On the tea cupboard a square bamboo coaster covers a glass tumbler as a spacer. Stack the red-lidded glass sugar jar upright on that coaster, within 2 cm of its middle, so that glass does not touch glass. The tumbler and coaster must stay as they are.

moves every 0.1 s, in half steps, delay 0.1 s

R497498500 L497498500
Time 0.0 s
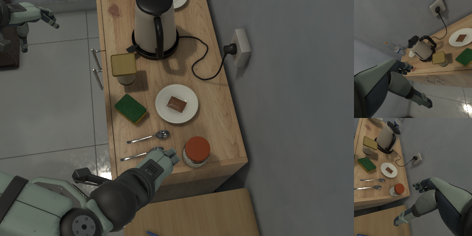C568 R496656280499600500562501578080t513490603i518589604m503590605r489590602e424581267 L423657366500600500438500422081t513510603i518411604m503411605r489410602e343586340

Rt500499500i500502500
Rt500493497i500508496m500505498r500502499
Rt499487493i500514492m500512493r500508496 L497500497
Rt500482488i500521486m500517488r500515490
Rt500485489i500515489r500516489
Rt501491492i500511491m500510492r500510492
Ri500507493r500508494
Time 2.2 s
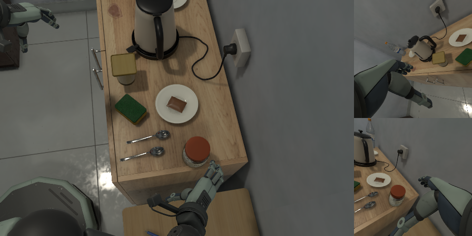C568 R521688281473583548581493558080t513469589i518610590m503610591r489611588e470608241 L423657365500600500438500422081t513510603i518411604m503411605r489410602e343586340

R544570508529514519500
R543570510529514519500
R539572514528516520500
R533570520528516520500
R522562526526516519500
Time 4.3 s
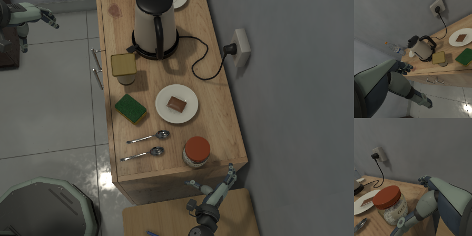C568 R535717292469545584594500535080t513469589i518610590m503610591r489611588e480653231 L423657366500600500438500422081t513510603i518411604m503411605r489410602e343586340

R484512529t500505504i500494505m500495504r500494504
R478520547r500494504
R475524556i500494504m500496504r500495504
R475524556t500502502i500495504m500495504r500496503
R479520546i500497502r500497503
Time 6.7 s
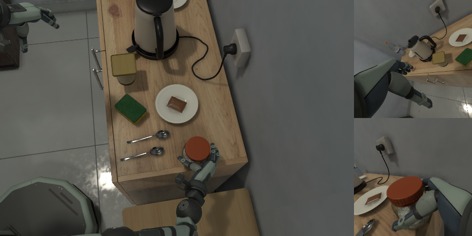C568 R528725309469545584594500535080t513483600i518593603m504594603r490592601e479657242 L423657366500600500438500422081t513510603i518411604m503411605r489410602e343586340

Rt500503501i500492502m500495502r500496501
Rt500506503i501500500m500494501r500496501
Ri500502499m500494500r500494500
Rt500501500m500495500r500494500
Rt500498499i500502500m500494501r500495500
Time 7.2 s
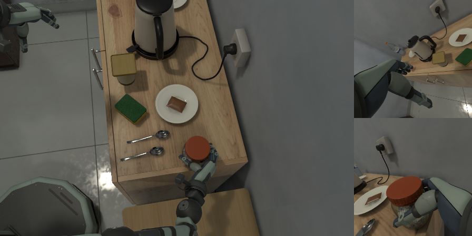C568 R528725309469545584594500535080t512488603i518589604m504586605r490585602e479657242 L423657366500600500438500422081t513510603i518411604m503411605r489410602e343586340

Rt500500499i500502499m500499500r500499500
Rt500518504i500493502m500495500
Rt501535504i499483503m500491500
Rt502546500i499477502m500487500
Ri499478502
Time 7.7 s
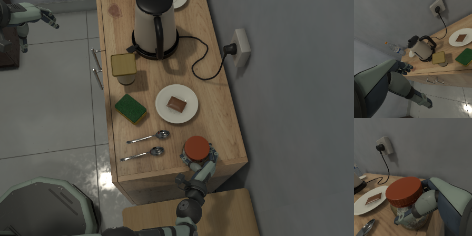C568 R528725309469545584594500535079t512493604i518585606m503583605r490583602e480657242 L423657365500600500438500422081t513510603i518411604m503411605r489410602e343586340

R496490499t502544500i499478503m500485500r500499500
R493472499m500483499
R487444505i500477503r500492501
R476420514
R461416530t503543498i500472503m501480499r500492501e496406510
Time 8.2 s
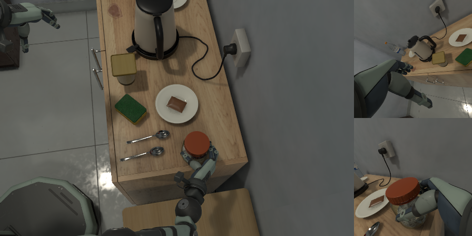C568 R527718310469545584594500535076t512496605i517586605m503584605r489582602e480650241 L423657366500600500438500422081t513510603i518411604m503411605r489410602e343586340

R447426551
R437444570
R433458577
R432464579i499475502r500495500
R432466579
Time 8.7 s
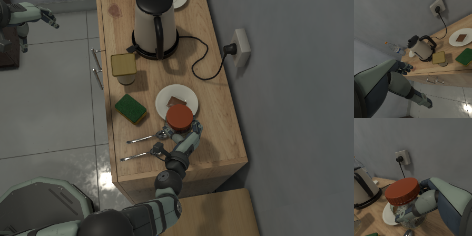C568 R511702329469545584594500535076t512494605i517584606m503582606r489580602e477627249 L423657366500600500438500422081t513510603i518411604m503411605r489410602e343586340

R431468580
R429470582
R428474583
R429480582
R429482582
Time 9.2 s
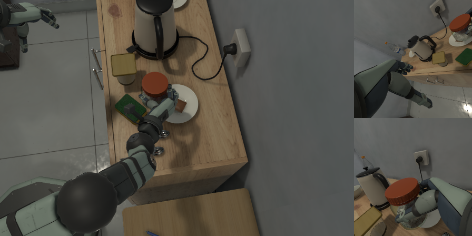C568 R492696351469545584594500535076t512494605i517584606m502582606r489580602e470621263 L423657366500600500438500422081t513510603i518411604m503411605r489410602e343586340

R429486582
R429490582
R429496582
R435500573
R444504563
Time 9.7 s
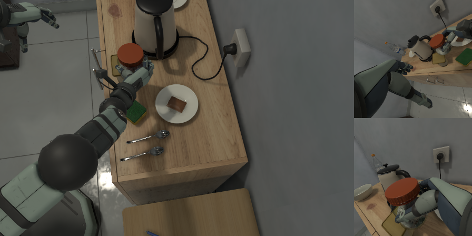C568 R476694372469545583594500535076t512494605i517584606m502582606r489580602e462621276 L423657366500600500438500422081t513510603i518411604m503411605r489410602e343586340

R459506547
R471508531500498500500t502544498i500476502r500494500
R482504516
R492500503500500500500
hold
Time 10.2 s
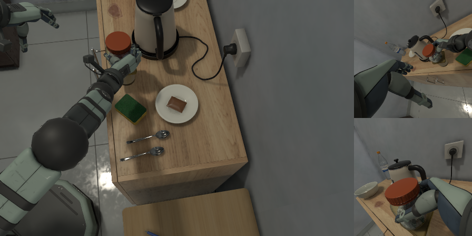C568 R468697382468545583593500536076t512494605i517584606m502582606r489580602e457625284 L423657366500600500438500422081t513510603i518411604m503411605r489410602e343586340

R500496497
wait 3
Rt501543499m502482499
R498498496
hold
hold
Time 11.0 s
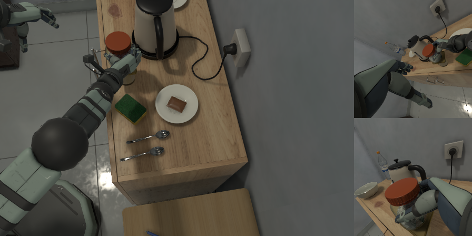C568 R468697382468545583593500536076t511494605i517584606m503582606r489580602e457625284 L423657366500600500438500422081t513510603i518411604m503411605r489410602e343586340

hold
R500498497
R501502496504500498500
R501506493507500498500
R501508493508500500500
R501508493508500500500t503543499i500477502r500493501
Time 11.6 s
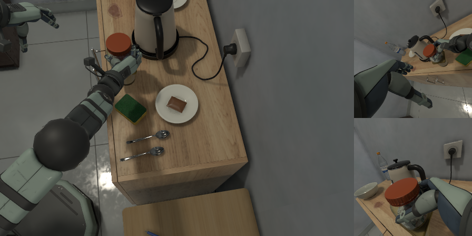C568 R468698381468543585593499536076t511494604i517583606m503582606r489580602e458627285 L423657366500600500438500422081t513510603i518411604m503411605r489410602e343586340

R503508494507500498500
R501508496506500500500
R498506496
R497504497t504542499r500495501
R499504499
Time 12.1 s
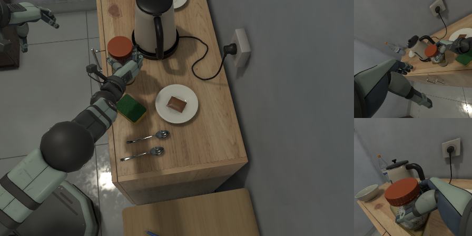C568 R469701380469539587593497535076t511494604i517583606m503582606r489580603e458631285 L423657366500600500438500422081t513510603i518411604m503411605r489410602e343586340

R499506499
R497508497
R499496499
hold
R499496499
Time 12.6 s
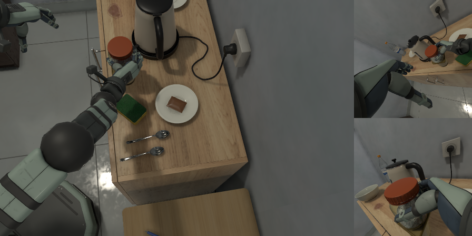C568 R469701381469539586593497535076t513494605i518583606m504582606r489579603e458631285 L423657366500600500438500422081t513510603i518411604m503411605r489410602e343586340

hold
hold
hold
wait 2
R498496496t501541499i499477502r501496500
hold
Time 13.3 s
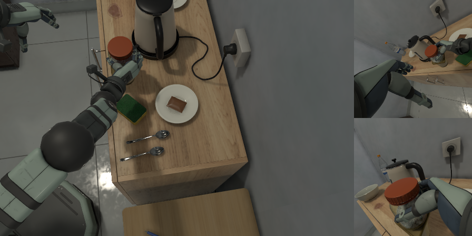C568 R469701381469539587593497535076t513494605i518583606m504582606r489579603e458631285 L423657366500600500438500422081t513510603i518411604m503411605r489410602e343586340

R499496499
hold
Rt500531501i499483502m500487499r500496500
Rt500510502i500494501m500495500r500499500
Rt501500500i500501500m500501500r500501500
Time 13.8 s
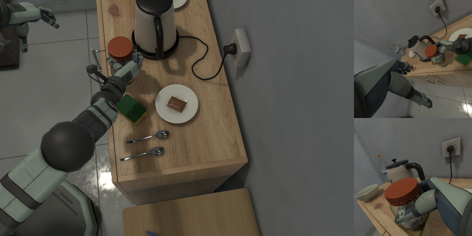C568 R469701381469539587593497535077t512493604i517584606m503582606r489580603e458631285 L423657366500600500438500422081t513510603i518411604m503411605r489410602e343586340

Rt501500500
Rt501500500m501501500r500501500
Rt501500500i501500500r500501500
Rt501498500i500502499m500503500r500503500
Rt501494498i500508496m500509499r500509499
Rt501490495i500512493m500512496r500514496
Rt500490494i500516490m500511495r500513495
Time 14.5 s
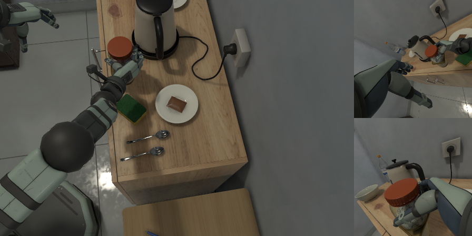C568 R469701381469539587593497535080t513486602i517591603m504591605r489590602e458631285 L423657366500600500438500422081t513510603i518411604m503411605r489410602e343586340

Rt500495496i500508494
Rt500499499i500502499
hold
hold
hold
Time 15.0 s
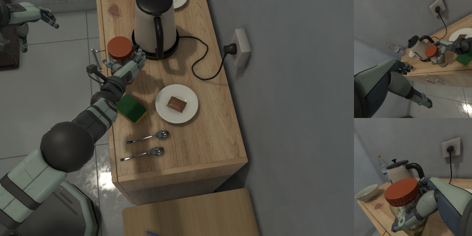C568 R469701381469539587593497535080t513481599i517598599m504598601r489598598e458631285 L423657366500600500438500422081t513510603i518411604m503411605r489410602e343586340

hold
R498498496
R501492487
R508484477
R513476463
R515470451
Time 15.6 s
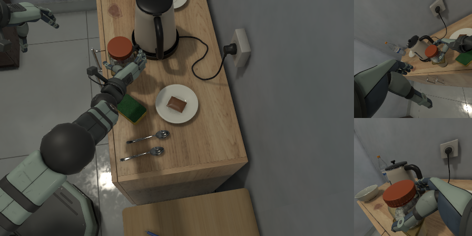C568 R471698376469539587593497535080t513481599i517598599m504598601r489598598e460627282 L423657366500600500438500422081t513510603i518411604m503411605r489410602e343586340

R521462440
R523458434
R522460438
R517466447
R513476460
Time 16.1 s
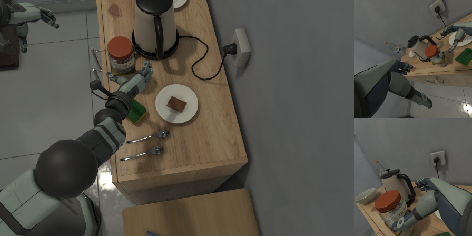C568 R476689362469539587594497535080t513481599i517598599m504598601r489598598e463618273 L423657366500600500438500422081t513510603i518411604m503411605r489410602e343586340

R508484474
R502492489
R498496496
hold
hold
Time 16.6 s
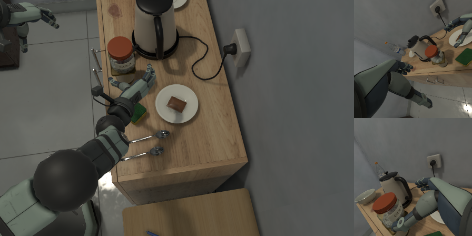C568 R477687357468539587593497535080t513481599i517598599m504598601r489598598e465614268 L423657366500600500438500422081t513510603i518411604m503411605r489410602e343586340

hold
hold
hold
hold
hold
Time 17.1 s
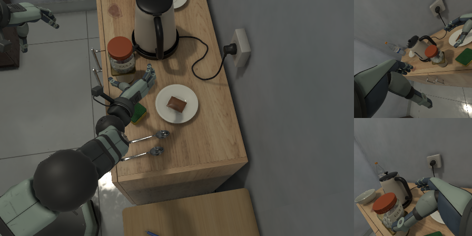C568 R477687357468539587593497535080t513481599i517598599m504598601r489598598e465614268 L423657366500600500438500422081t513510603i518411604m503411605r489410602e343586340

done
